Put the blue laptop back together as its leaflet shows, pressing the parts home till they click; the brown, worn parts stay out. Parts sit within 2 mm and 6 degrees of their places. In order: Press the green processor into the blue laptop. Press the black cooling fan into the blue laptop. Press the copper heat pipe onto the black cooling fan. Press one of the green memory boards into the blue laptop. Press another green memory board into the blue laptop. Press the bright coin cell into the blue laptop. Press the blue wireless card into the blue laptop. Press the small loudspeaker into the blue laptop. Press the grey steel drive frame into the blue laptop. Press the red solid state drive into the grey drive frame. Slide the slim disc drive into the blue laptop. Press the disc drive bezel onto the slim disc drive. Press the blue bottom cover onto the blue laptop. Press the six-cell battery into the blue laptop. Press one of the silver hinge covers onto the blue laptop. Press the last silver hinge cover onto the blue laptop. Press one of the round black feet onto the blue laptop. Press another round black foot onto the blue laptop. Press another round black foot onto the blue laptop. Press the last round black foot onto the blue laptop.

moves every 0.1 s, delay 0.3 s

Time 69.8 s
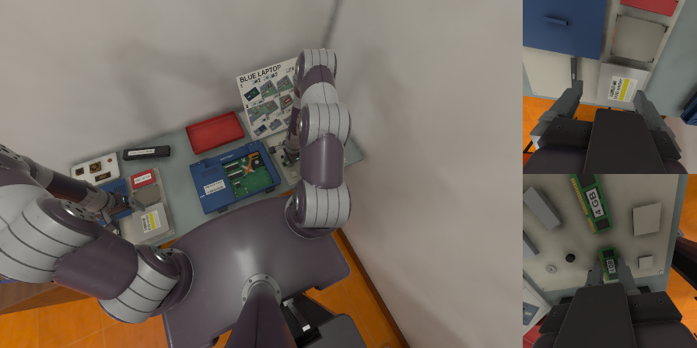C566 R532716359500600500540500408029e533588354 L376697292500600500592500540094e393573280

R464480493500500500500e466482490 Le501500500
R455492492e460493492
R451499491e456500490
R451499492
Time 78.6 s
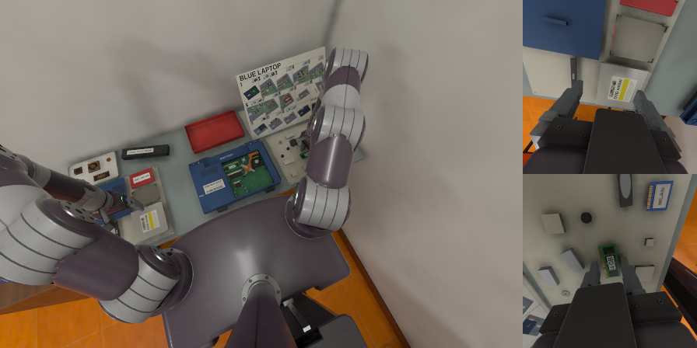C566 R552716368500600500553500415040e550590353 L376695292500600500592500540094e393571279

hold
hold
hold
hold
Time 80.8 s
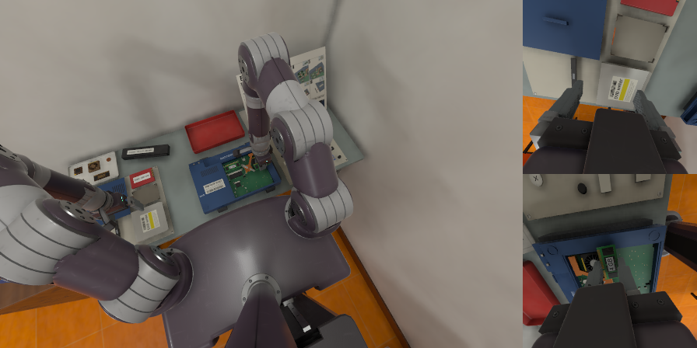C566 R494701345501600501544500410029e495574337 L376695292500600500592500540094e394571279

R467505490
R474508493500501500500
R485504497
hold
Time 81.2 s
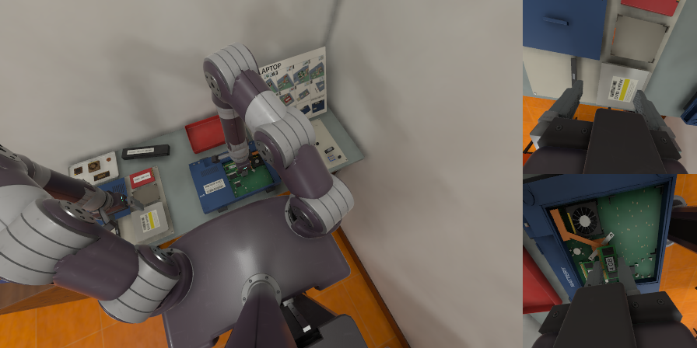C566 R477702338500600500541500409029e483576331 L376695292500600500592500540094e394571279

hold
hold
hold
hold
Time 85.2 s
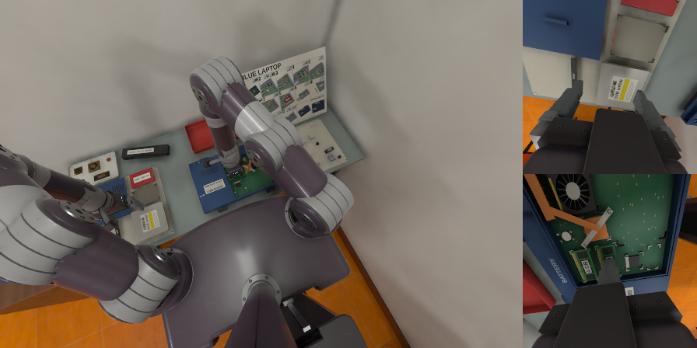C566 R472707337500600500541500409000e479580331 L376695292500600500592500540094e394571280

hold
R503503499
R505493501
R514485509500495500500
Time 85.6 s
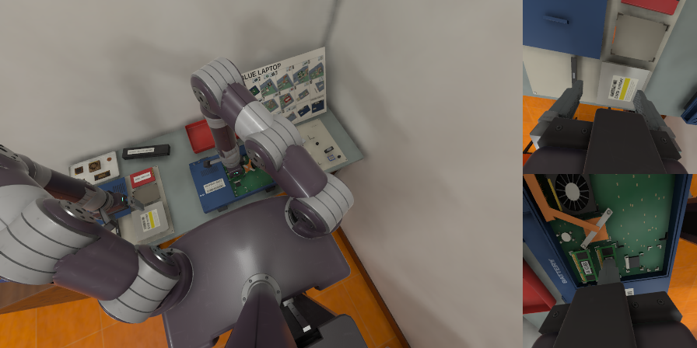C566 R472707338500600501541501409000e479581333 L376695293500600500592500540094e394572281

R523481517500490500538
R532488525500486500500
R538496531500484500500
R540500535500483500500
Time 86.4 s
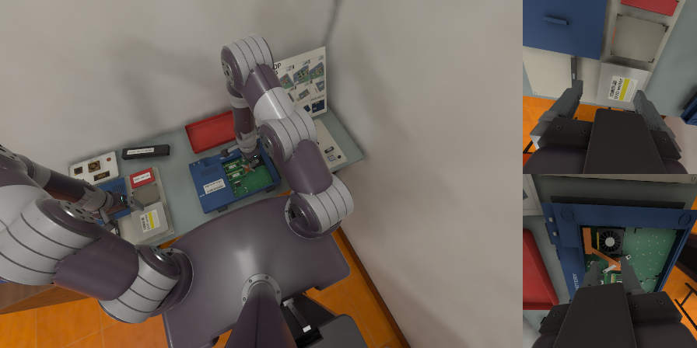C566 R491701354500600500565500424038e500575344 L376695292500600500592500540094e394571279

R540499535501482499500
R539500535500482499500
R537503533500484499500
R528512525501488500500
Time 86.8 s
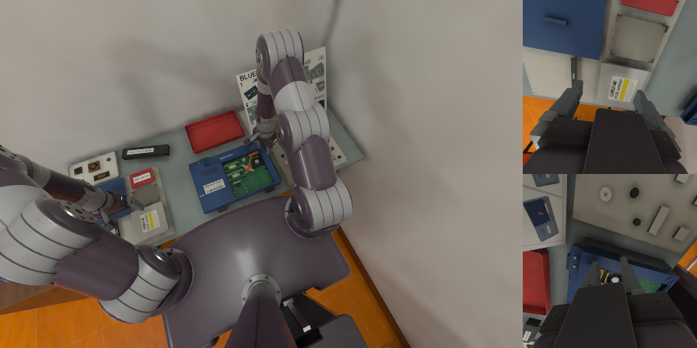C566 R508701370499600500583501444038e516577350 L376695292500600500592500540094e394571279

R517518514501493500500
R507513505501497499500
R502504501
hold
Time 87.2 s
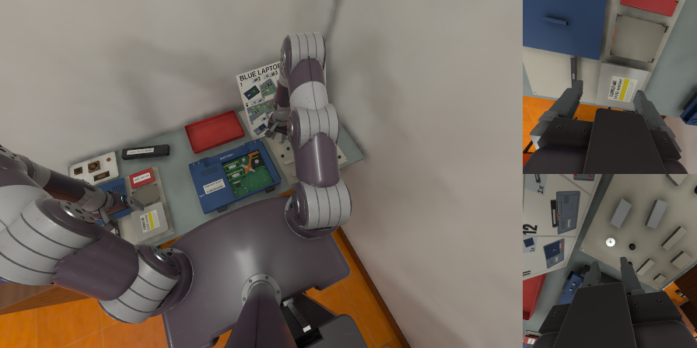C566 R521705382499600499593500462038e526584355 L376695292500600500592500540094e394571279

R500499499
hold
hold
hold
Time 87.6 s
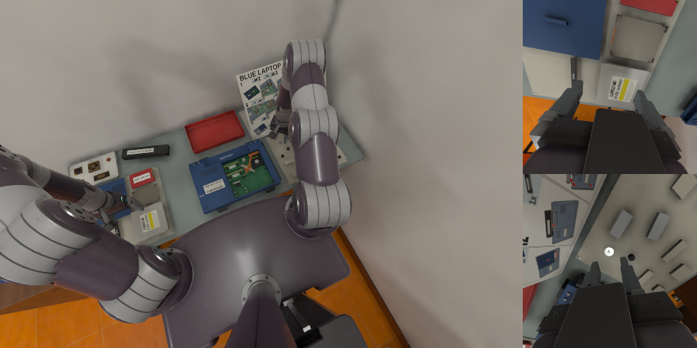C566 R522707383500600500593500464038e526586355 L376695292500600500592500540094e394571279

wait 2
R502509503500500500492
R503518506
R503519505
R503515503
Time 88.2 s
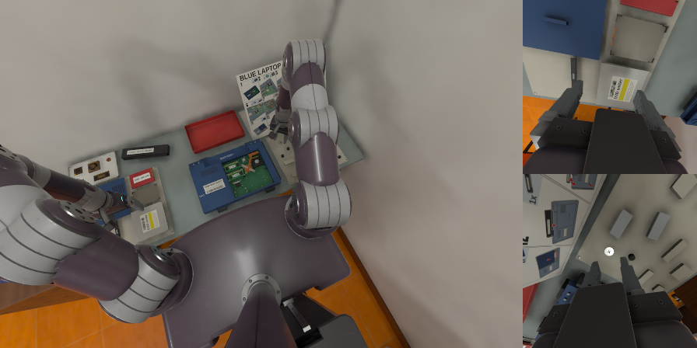C566 R522708383500600500593500464038e526587356 L376695292500600500592500540094e394571279

R502512501
R501509499
R500504499
hold
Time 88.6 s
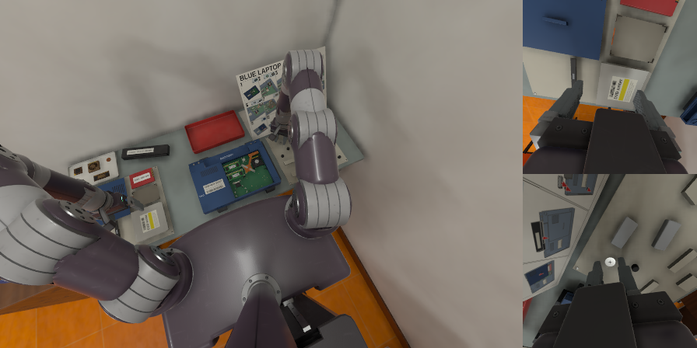C566 R523716385500600500593500464030e526595357 L376695292500600500592500540094e394571279

hold
R500500499500500500487
hold
R501500499
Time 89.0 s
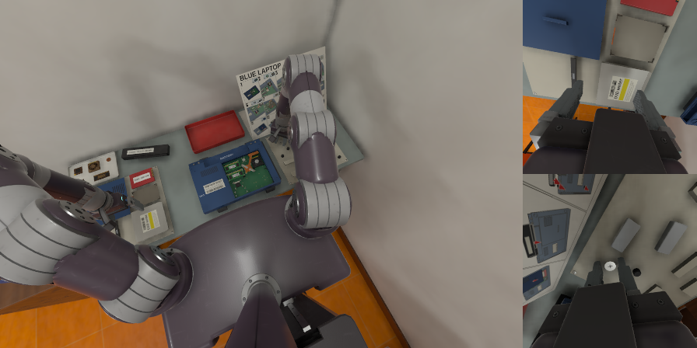C566 R523718385500600500593500464030e526596357 L376695292500600500592500540094e394571279

hold
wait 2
R501486499
R499471498500499500500
R493462495500496500500
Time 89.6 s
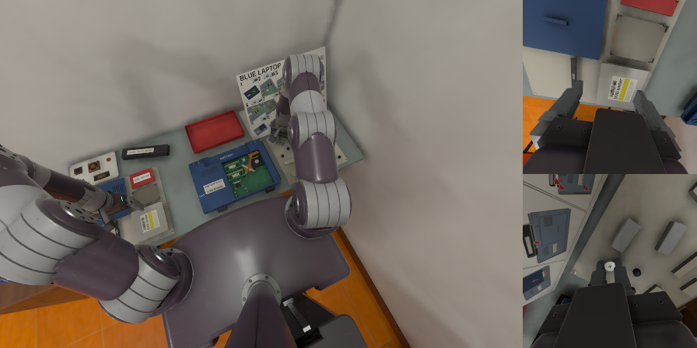C566 R523718385500600500593500464019e526596357 L376695292500600500592500540094e394571279

R485463489500492500500
R476476484500488500500
R470490480499484500500
R467497478499483500500
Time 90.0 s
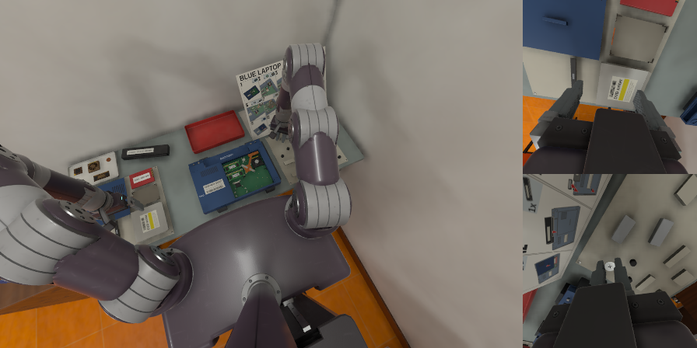C566 R521706384500600500595500468019e524582354 L376695292500600500592500540094e394571279

R467498478500483501500
R468498477500482501500
R468498476500482500500
R467499477499483500500
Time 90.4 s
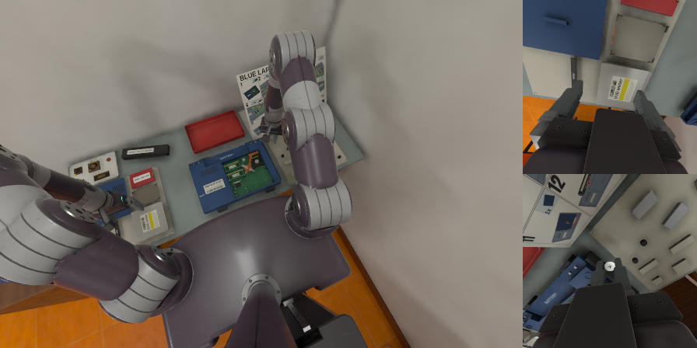C566 R508701375501600500600499490019e514578350 L376695292500600500592500540094e394571279

R467499478499483501500
R467498478500482501500
R469499478500483501500
R475505482500487500500
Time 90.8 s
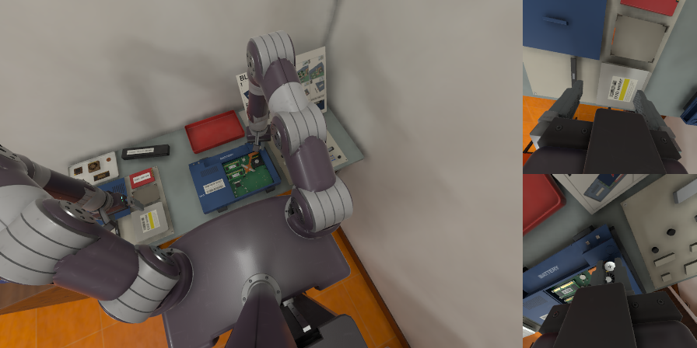C566 R494701366501600500599499516019e502577345 L376695292500600500592500540094e394571279

R483509488500491500500
R491507493499495501500
hold
hold
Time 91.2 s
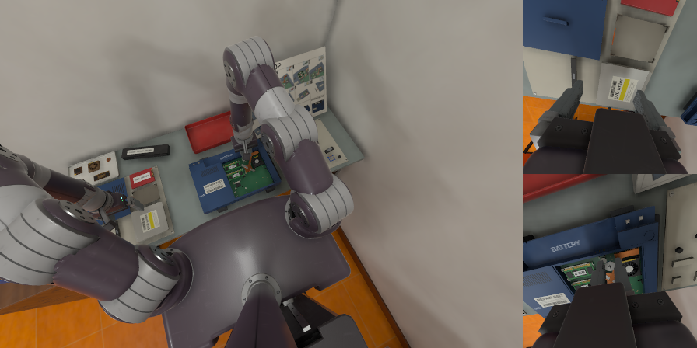C566 R482702357501600501593499538019e492578340 L376695292500600500592500540094e394571279

hold
hold
hold
hold
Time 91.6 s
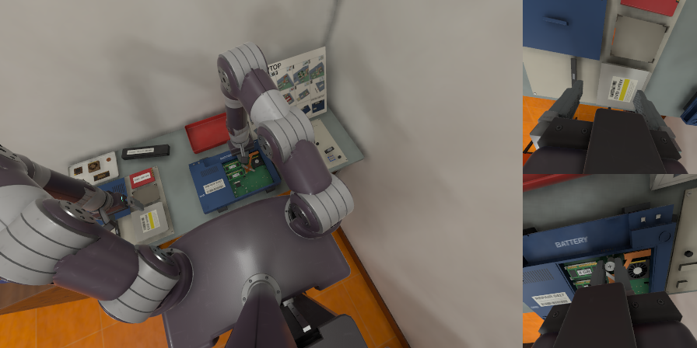C566 R480704356500600500591500540019e492579340 L376695292500600500592500540094e394571279

hold
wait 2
R502505500501499500500
R502510501
R502509501
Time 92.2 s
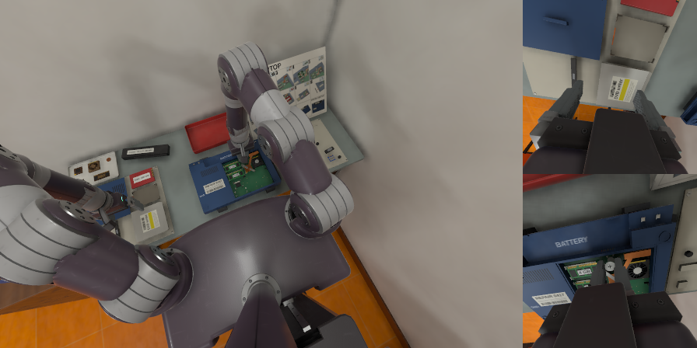C566 R480704356500600500591500540019e492579340 L376695292500600500592500540094e394571279

R502505500
R501502499
hold
hold
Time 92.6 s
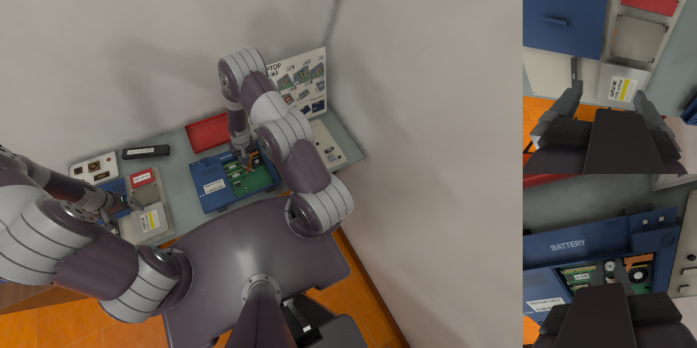C566 R480707357500600500591500541019e491582341 L376695292500600500592500540094e394571279

R501499500500500500504
hold
hold
hold
R501499499
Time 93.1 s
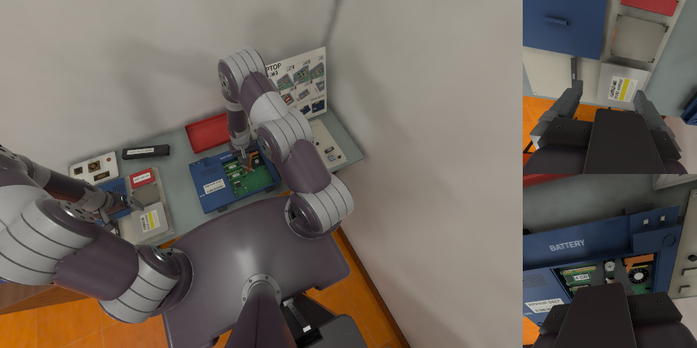C566 R480707357500600500591500541023e491582341 L376695292500600500592500540094e394571279

R501497499
R501495499
R501495499
hold
hold
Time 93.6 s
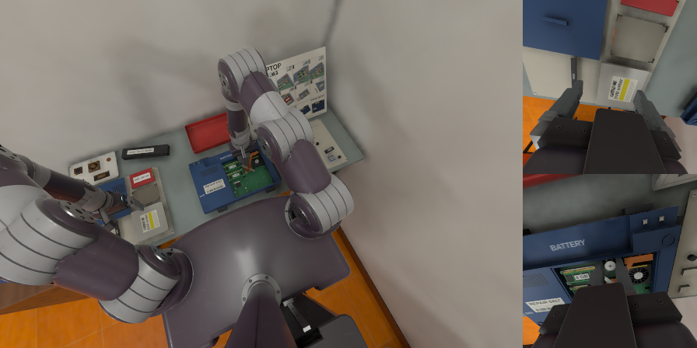C566 R480706357500600500591500541023e491581341 L376695292500600500592500540094e394571279

R501499500500500500477
hold
hold
hold
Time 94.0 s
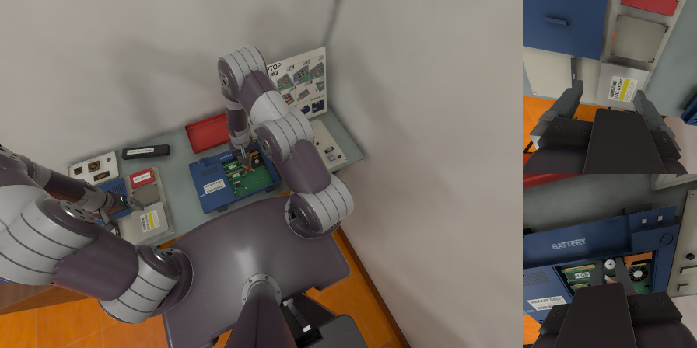C566 R480706357500600500591500541005e491581341 L376695292500600500592500540094e394571279

R501500499
R501504499
R501508499
R501510499
R502512499
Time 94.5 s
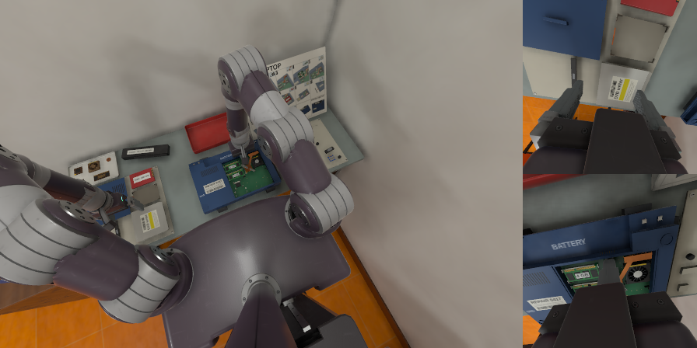C566 R480707357500600500591500541000e491582341 L376695292500600500592500540094e394571279

R502513499
hold
hold
hold
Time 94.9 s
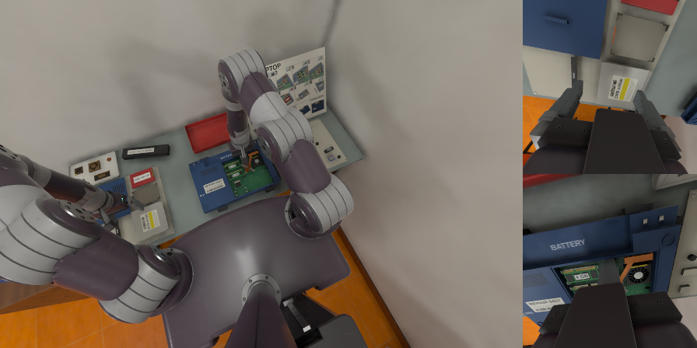C566 R480707358500600501591500541000e491583343 L376695293500600500592500540094e393572281

R502503499
R504493499500499500500
R515485500500494500500
R527481501501488501540
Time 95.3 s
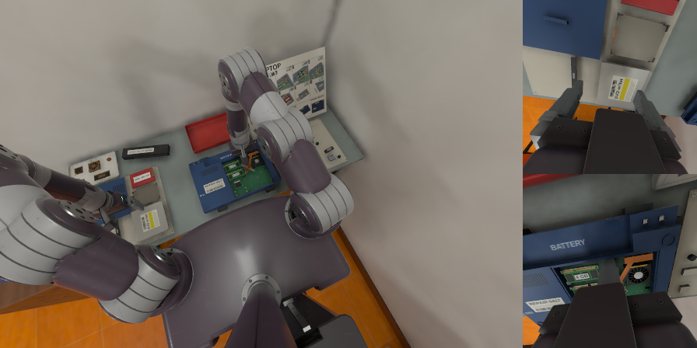C566 R480707357500600500591500541000e491582342 L376695293500600500592500540094e394572280

R536487500500484501540
R541495501500483500536
R543500502500482499500
R542500503500481499500
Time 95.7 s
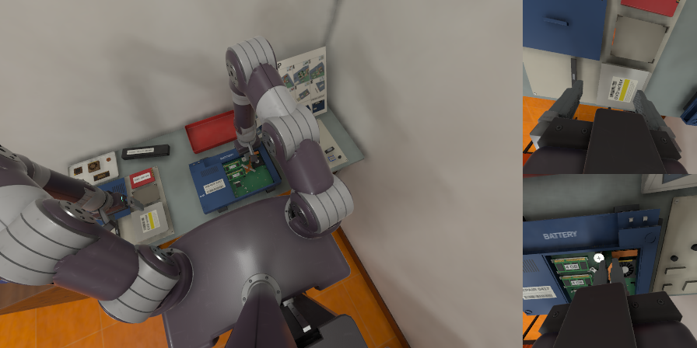C566 R490701357499600501584500555039e499575343 L376695292500600500592500540094e394571279

R543500501500481500500
R543499502500482500500
R543499503499482500500
R543498505499481500500
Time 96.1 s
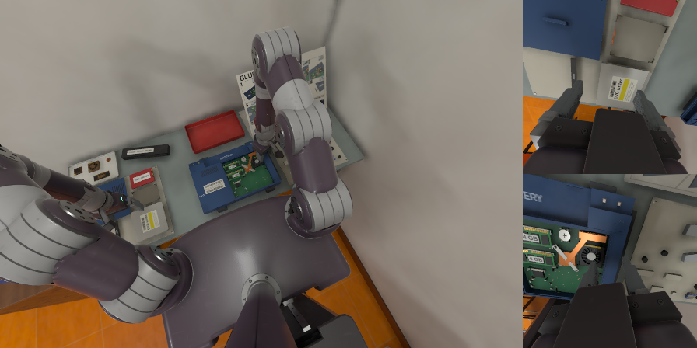C566 R509701358500600501565499576046e513575347 L376695292500600500592500540094e394571279

R543498505500481499500
R542498505500482499500
R542498505500482499500e535500497
R543499505500481499500
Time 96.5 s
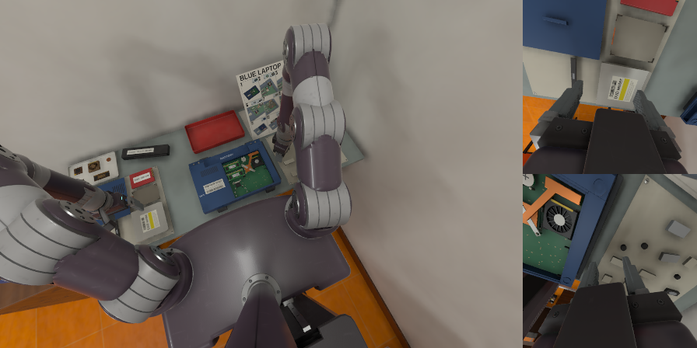C566 R527702359499600500541500591046e529574350 L376695292500600500592500540094e394571279

R543499505500481500500
R543498505500482500500
R543498506500482500500
R543497506500481501500
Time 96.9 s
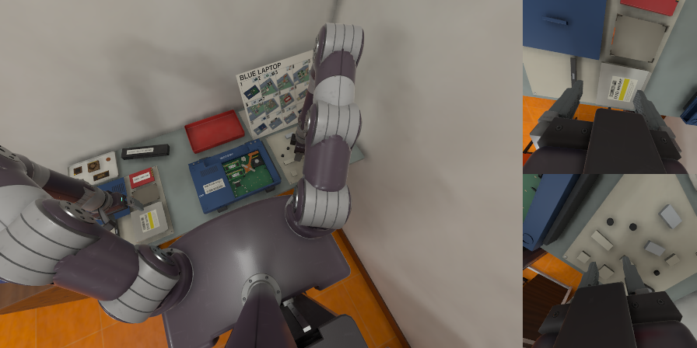C566 R545701360500600500514499599046e544574350 L376694292500600500592500540094e394571279

R544497505499481501500
R543499504500482501500
R543501502500482500500
R541503502501482499500
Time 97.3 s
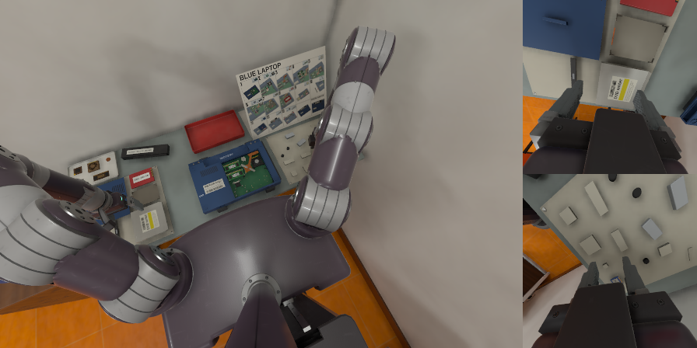C566 R563701362500600500487500599046e559575347 L376694292500600500592500540094e394571279

R530512501501487499500
R519519501500492499500
R509514500500496499500
hold
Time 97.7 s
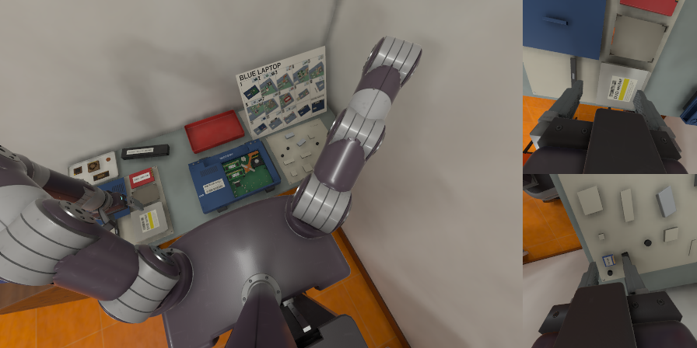C566 R579703364499600500463499593046e570579344 L375694292500600500592500540094e393571279

R500499499
hold
hold
hold
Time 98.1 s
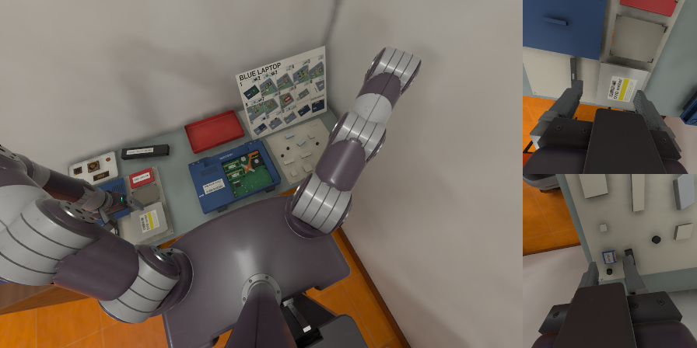C566 R582707364500600500459500591046e571583344 L376694292500600500592500540094e393571279

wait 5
R499499499
hold
hold
hold
hold
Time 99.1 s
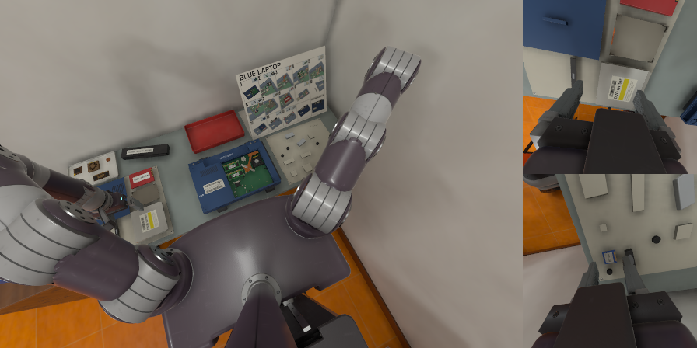C566 R582707364500600500460500591046e571583344 L376694292500600500592500540094e393571279

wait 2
R501510499500500500492
R501519498
R501519498
R500513499
R500506499
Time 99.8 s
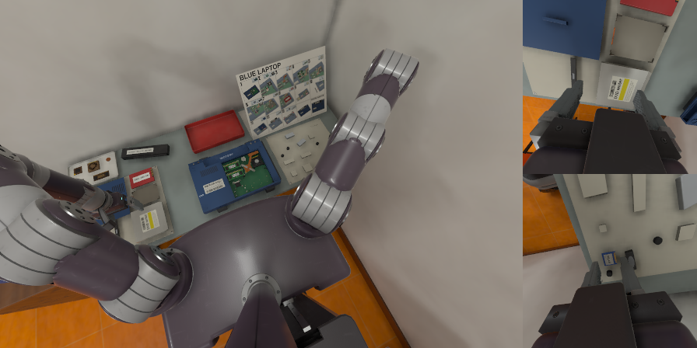C566 R582711364500600500460500591038e572587345 L376694292500600500592500540094e394571279

hold
hold
R500499499500500500486
hold
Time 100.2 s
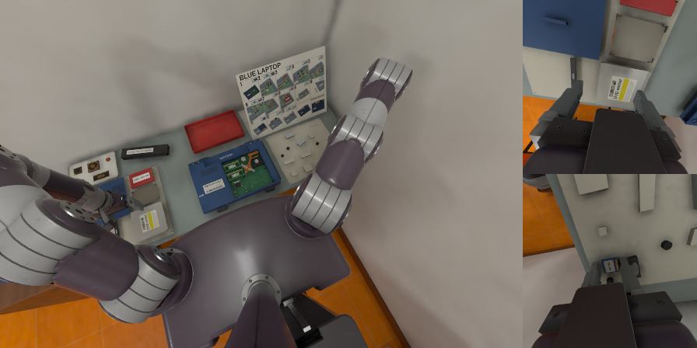C566 R582715363500600500460500591038e573591346 L376694292500600500592500540094e393571279

hold
hold
hold
hold
R499482499
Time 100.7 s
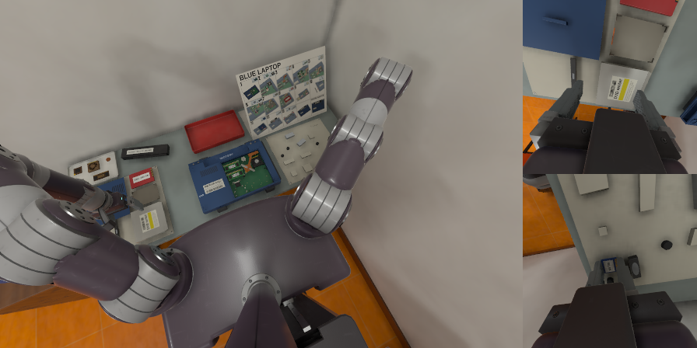C566 R582715363500600500460500591026e573591346 L376694292500600500592500540094e393571279

R496466498
R483465493
R467472488
R455483484
R448494481
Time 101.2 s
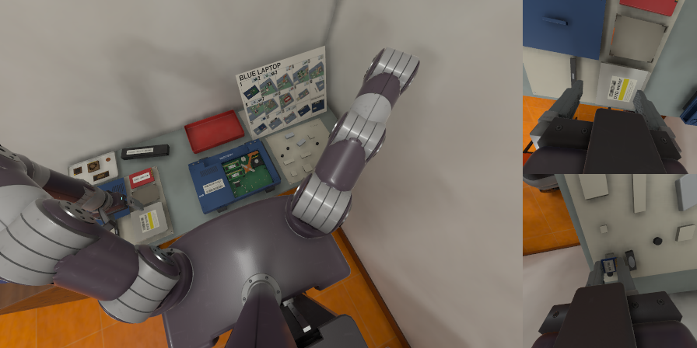C566 R579705362500600500460500591026e569580344 L375694292500600500592500540094e393571279

R446499481
R447499481
R448498481
R447499480
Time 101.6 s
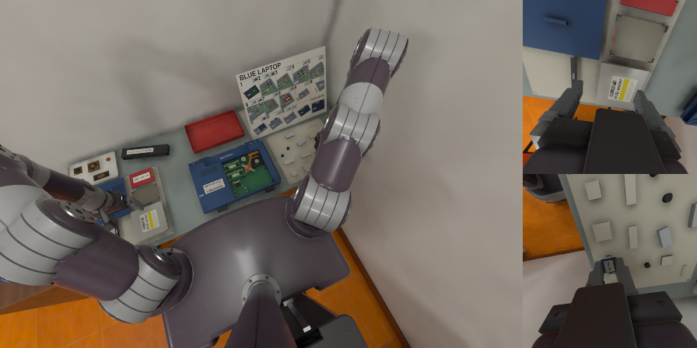C566 R558701355500600500460500591026e556574347 L376694292500600500592500540094e394571279

R446499479
R447499480
R448499481
R447500481500500501500
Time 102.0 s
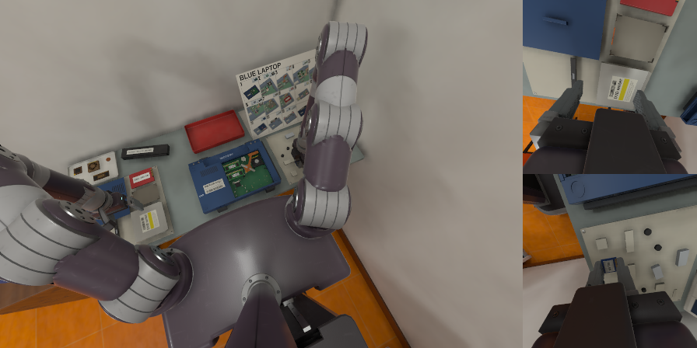C566 R535701347501600500460500591026e535573350 L376694292500600500592500540094e394571279

R447499481
R447499481
R448499481
R448500481
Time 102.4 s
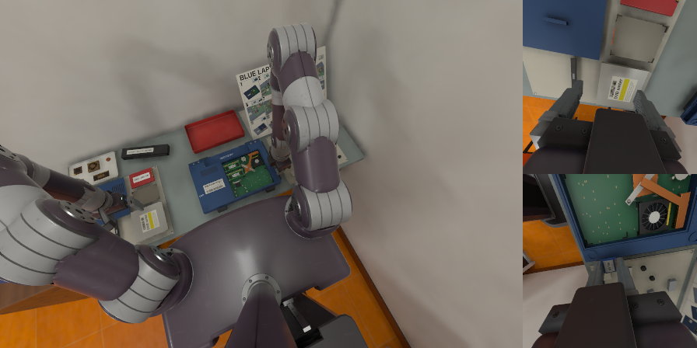C566 R512701339501600500460500591026e510573346 L376694292500600500592500540094e394571279

R448500481
R450500482
R459505485
R471510490
